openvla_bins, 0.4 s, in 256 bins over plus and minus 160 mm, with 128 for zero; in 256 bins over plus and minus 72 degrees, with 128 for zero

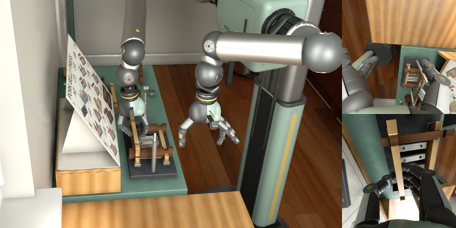R -127 64 1684, 6 82 57, 99 -12 6, 9, tips 0 -14 145, 23 12 146, 0 13 147, -23 14 146. L 91 82 1445, -6 83 55, -98 4 -17, 96, tips 0 58 145, 23 -102 129, 0 -56 147, -23 -102 129. Base. Camera 1078, 6 -83 -55

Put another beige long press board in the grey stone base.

128 131 130 128 128 128 0 128 128 128 128 129 129 128 128 128 128 128 128 128 128 128 128 128 128 195 128 128 128 128 128 128 128 128 128 128 128 128 128 128 128
